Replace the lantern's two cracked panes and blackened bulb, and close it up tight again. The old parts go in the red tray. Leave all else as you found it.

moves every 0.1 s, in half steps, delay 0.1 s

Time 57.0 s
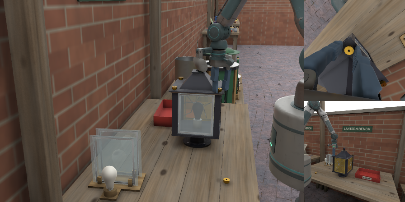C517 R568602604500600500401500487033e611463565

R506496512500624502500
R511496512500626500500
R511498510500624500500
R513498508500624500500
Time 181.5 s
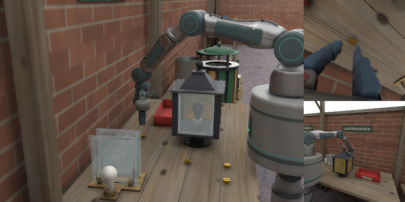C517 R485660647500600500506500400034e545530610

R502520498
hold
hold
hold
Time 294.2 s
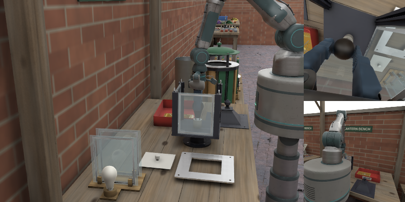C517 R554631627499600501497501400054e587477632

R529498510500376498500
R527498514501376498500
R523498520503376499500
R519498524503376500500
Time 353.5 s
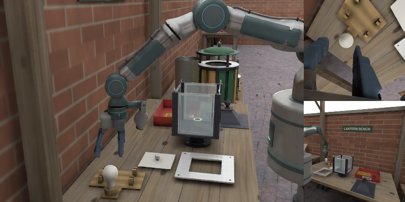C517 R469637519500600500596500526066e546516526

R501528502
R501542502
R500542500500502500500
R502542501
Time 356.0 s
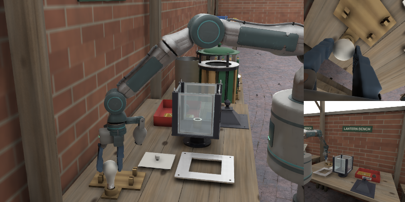C517 R467649519500600500597500525055e544525526

R507412506500502498500
R514394512500506498500
R521382522500510500500
R533380535500514500500
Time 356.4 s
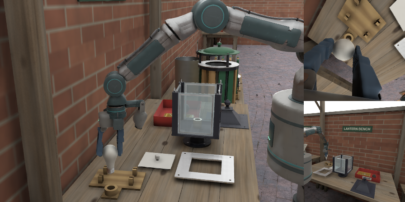C517 R469631520500600500597500523055e549509528

R545388549500518500500
R557402562498520498500
R566414571498522498500
R573426579500524498500
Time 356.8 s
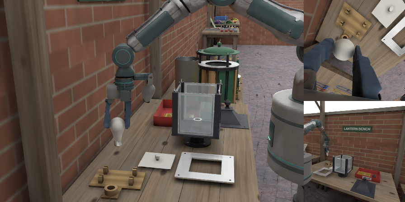C517 R476612528499600500599501513055e556494532

R578434583500524500500
R581442585500524500500
R582446588500526498500
R580450591502528498500
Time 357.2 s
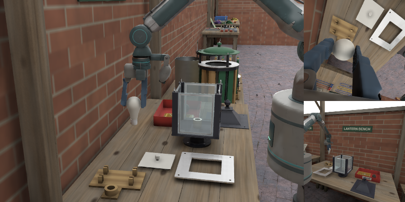C517 R493597547499600499600501494055e572474542

R581452591502530498500
R582454591500530498500
R583454592500530498500
R581456593501532498500
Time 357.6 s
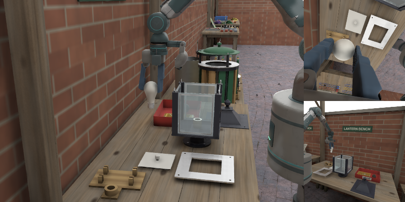C517 R508588565499600499596500474055e585464549

R581456594501534497500
R580458594502534499500
R580460596500534500500
R579462597502536499500
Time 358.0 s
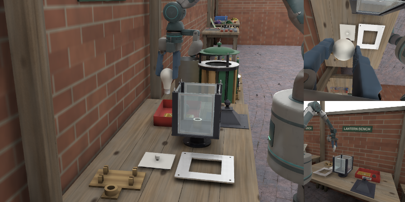C517 R524579583499600500588501452055e598458555

R579464598501538497500
R578468600501540497500
R578472602502540499500
R577480603501538499500
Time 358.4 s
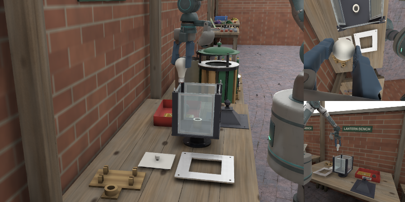C517 R539573603500600499572500431055e607455560

R574490602501532499500
R566508595501524498500
R556524582501516498500
R537534552501510498500
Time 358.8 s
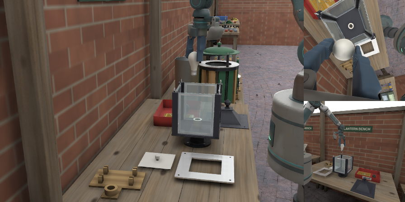C517 R551571621499600499558500418055e610456566

R518534527
R507520507
R503506499503500499500
hold
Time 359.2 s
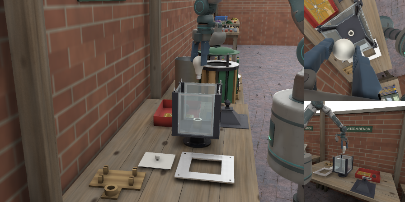C517 R556578629500600499554499416055e609458571

R501498498
hold
hold
hold
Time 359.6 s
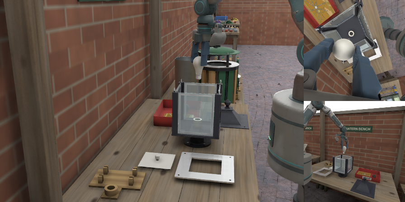C517 R556578629500600500554500416055e609458571

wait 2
R500496496
R500498493
hold
R502498494
hold
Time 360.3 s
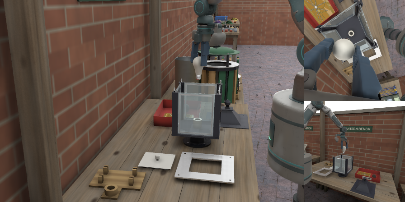C517 R556578628500600500554500416055e609458571

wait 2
E500511
E500536
E500568
E500594
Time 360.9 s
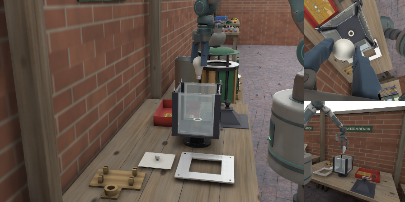C517 R556578628500600500554500416055e609458571

E500603
E500589
E500558
hold
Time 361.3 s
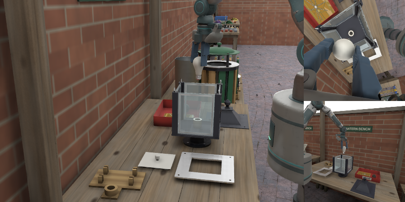C517 R556578628500600500554500416055e609458571

hold
hold
hold
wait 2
R502514501500484500500
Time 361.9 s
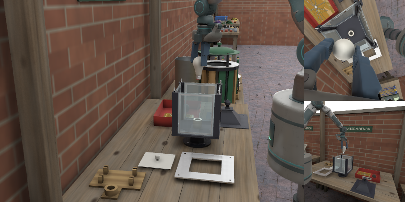C517 R556578628500600500554500416055e609458571

R504536505502466501500
R505564511500442500500
R507580513502426501500
R507592516501418501500
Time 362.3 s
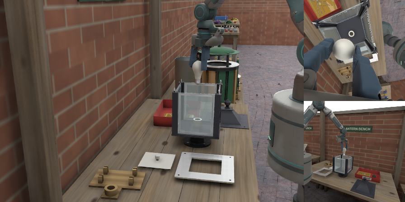C517 R557587630500600499576499435055e605463577

R509594516503416500500
R509594516502414499500
R507594514502414499500
R507590515502416500500
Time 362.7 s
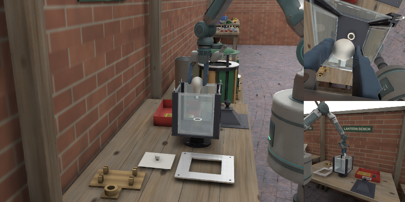C517 R558605633500600499598500480055e600470585

R507584514502422502500
R505564511502438502500
R504544507502458500500
R503518503502478501500
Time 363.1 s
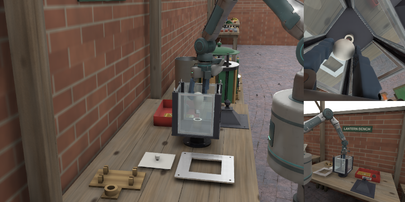C517 R559623636500600499593500536055e594481595

R501504498
R502496496
hold
hold
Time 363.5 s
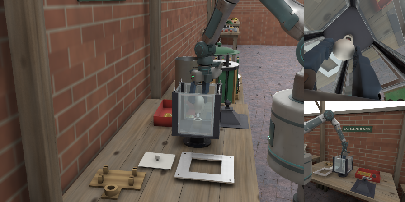C517 R559625637500600500591500542055e594482595

hold
R501498498
R499502497
R499506497
R500508496
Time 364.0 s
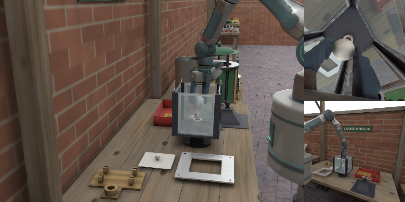C517 R559626637500600500591500542055e594482596

R500508496
R502508496
R501508498
R501508498
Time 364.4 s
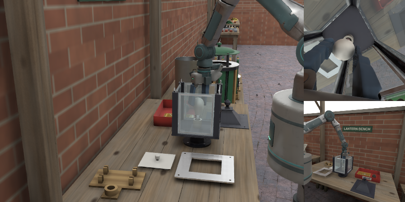C517 R559628637500600500591500542055e593484596

R501508498
R501506498
R501506498
R501506498
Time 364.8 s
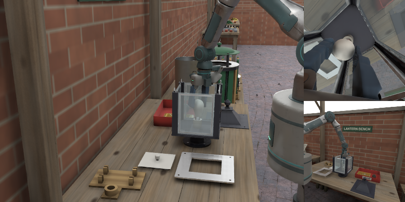C517 R559630637500600500591500542055e592485597

R502508496
R502508496
R502496496
hold
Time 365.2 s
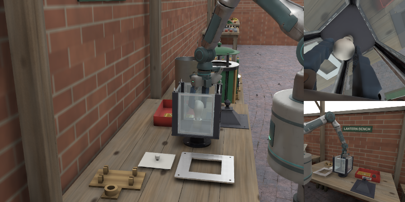C517 R559631637500600500591500542054e592486598

hold
hold
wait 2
R503496488500528500500
R505496480500560500500
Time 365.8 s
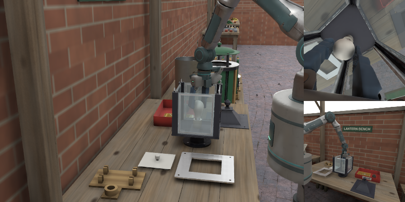C517 R559631637500600500591500541054e592486598

R504498472500592500500
R500498467498612500500
R494498466498622500500
R487498468498624500500
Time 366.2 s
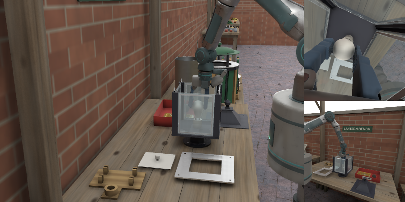C517 R559631632500600501594500465054e591484595

R482498470498626501500
R476498475497626502500
R473498482497624503500
R471498487499624502500
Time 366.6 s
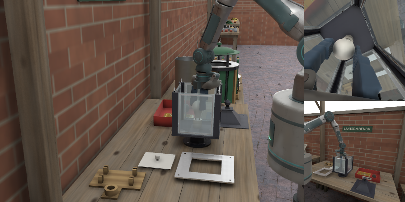C517 R555631627500600500533500406054e588484593

R470498494499624502500
R470498501498624502500
R473498507498624504500
R475498513499626503500
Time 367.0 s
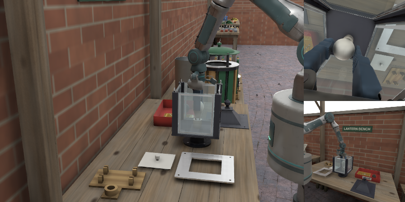C517 R550631628501600500450501414054e586486592

R479498519499626503500
R485498522500624503500
R490498525499624504500
R498498527500624504500
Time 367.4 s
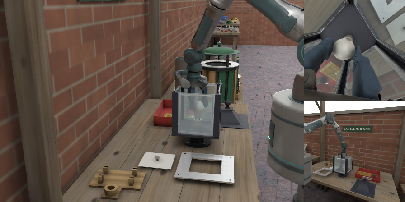C517 R546632632501600500401501484054e585488594

R506498525500624502500
R512498525500624502500
R519498522501624502500
R523498517501624502500
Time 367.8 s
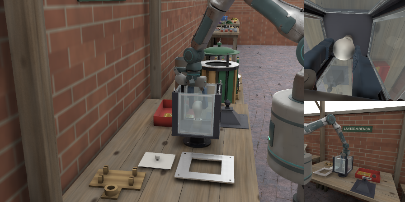C517 R547632638500600499424501565054e586490597

R526498512501624502500
R530498507503624500500
R533500499501624498500
R532500494500622498500
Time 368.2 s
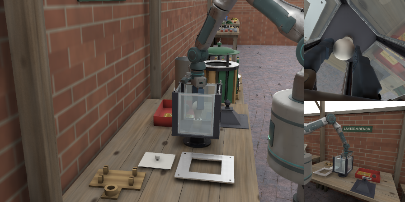C517 R552632640500600499501501600054e589489599

R528500490500606500500
R522500487500582500512
R513500490499546498500
hold
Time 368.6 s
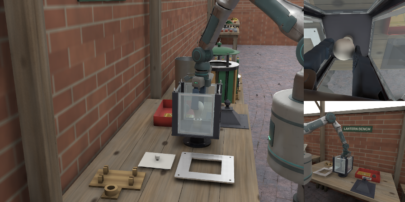C517 R557632639500600500557500582066e591488599

R501498494
R499498496500494500500
R497498502500470500500
R490498510500440500500
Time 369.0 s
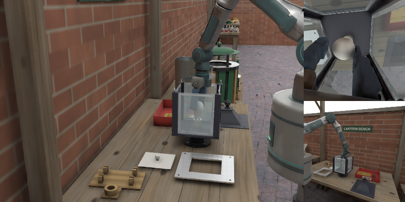C517 R557632639500600500551500586066e591488599

R480498510502408499500
R472496506503388501500
R468496496502378501500
R468496491500376500500
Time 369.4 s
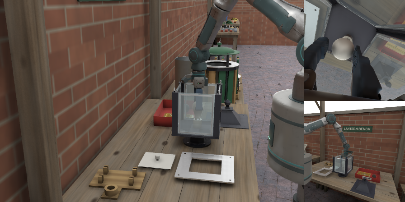C517 R551632641500600500482500598066e588490599

R473498483500376500500
R474498478500376500500
R481498472502376501500
R484498468501376501500
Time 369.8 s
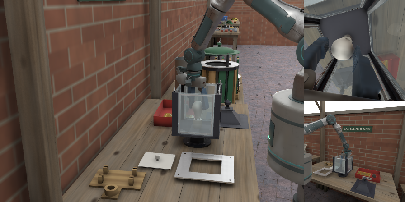C517 R546632638500600500419500558066e586491597

R493498465500376500500
R502496466502374499500
R507496465502374500500
R512496467500376500500
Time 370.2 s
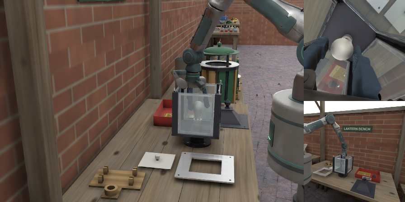C517 R545632632500600501403500475066e584489594

R521498472500376500500
R527500477501376498500
R531498483501376499500
R532498487501376497500
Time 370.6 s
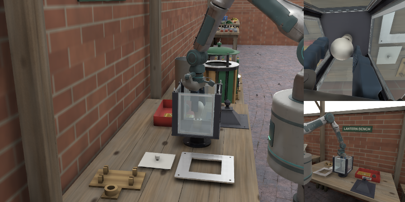C517 R550632626500600500467500406066e586486592

R534498494500376500500
R534498502500374500500
R533498511500374498500
R529498515501374498500
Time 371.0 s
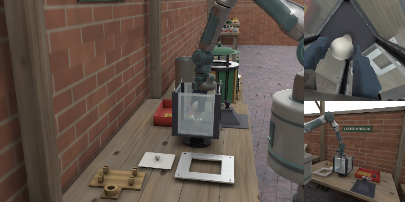C517 R557633627500600500551500414066e589484593

R523498520501376498500
R518496525503376500500
R513498530502376499500
R506498530502378499500
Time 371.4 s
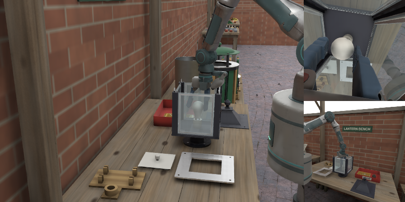C517 R560633632500600500599500483066e591485596

R498498525500394500500
R491498516500418500486
R492498507502452500500
R496496501
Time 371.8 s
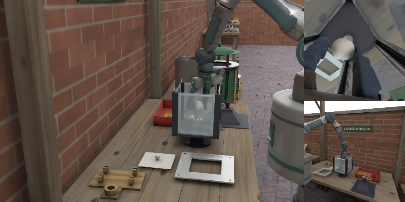C517 R559633636500600499592500539066e592487598

R499496497
R499496497500500500500
hold
hold
